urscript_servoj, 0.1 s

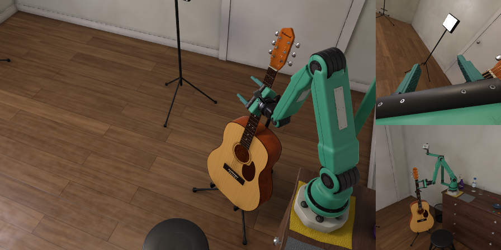R joints 42 26 140 -68 -45, 374 -332 975, 74 -66 -14, -40 -60 70, 77. Camera 181 660 1914, 27 -59 -76, -92 -39 -3
servoj([0.7259, 0.4594, 2.4508, -1.1951, -0.7812])
rq_move(76)

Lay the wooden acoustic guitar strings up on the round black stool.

servoj([0.7671, 0.5345, 2.4803, -1.3660, -0.5893])
